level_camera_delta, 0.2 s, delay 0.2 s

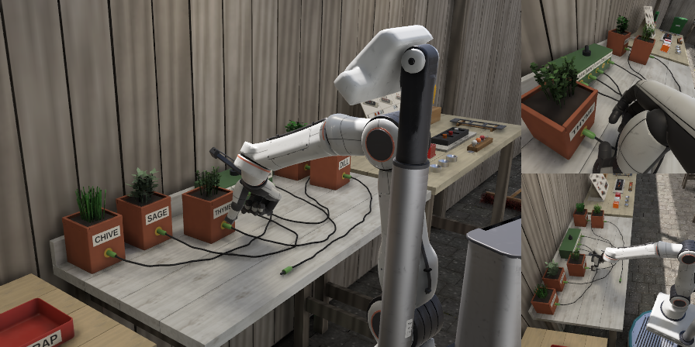R -63 642 1484, -38 91 20, 47 0 88, 23, tips 23 36 154, 24 98 157, 8 62 105, -14 57 94, -31 55 85. Base. Camera 1573, 0 33 95, 100 0 0

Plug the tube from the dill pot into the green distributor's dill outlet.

R533496471499468502499t500500500i500500500m500500499r500500499l501500499 B500500500
